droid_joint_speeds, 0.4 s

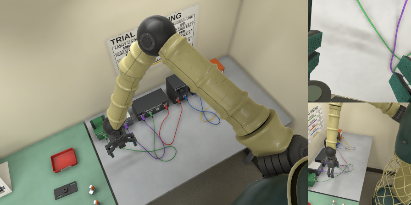R joints 120 19 13 106 128 25 -98, 695 -243 139, -2 3 -100, -67 -75 -1, 112. Torso joints 830. Base. Camera 300 115 1264, 25 -49 -83, -93 -35 -7

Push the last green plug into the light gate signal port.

[0.32, -0.54, -0.40, 0.64, -0.16, -0.68, 0.54, 0.00, 0.001, 0.000, 0.000, 0.000]
